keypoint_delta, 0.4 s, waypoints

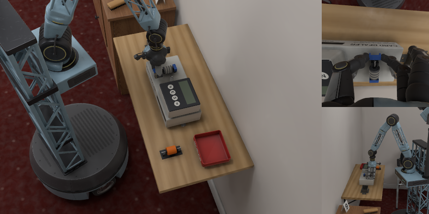R 13 1320 1060, -1 100 5, -28 -5 96, 27, tips 0 -27 174, 30 98 175, 0 23 177, -30 98 175. Camera 2230, 3 84 54, 100 -3 0

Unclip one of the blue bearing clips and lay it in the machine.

R499509499495500515504502487t500529487i500498501m500453474r500498501
